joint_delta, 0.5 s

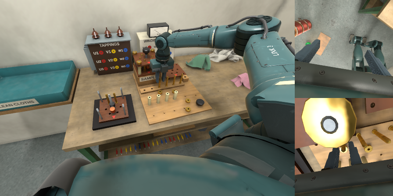R joints 97 53 -114 79 98 -73 38, 522 -365 83, 0 0 -100, -24 -97 0, 24. L joints 0 115 17 117 120 -93 32, 332 365 313, 0 0 -100, 0 -100 0, 110. Torso joints 387. Base. Head -30 48. Camera 98 -40 513, 58 -34 -74, -50 -87 0

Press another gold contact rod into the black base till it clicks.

R508494476498511516498476 L500500500499501500500500 B500500500
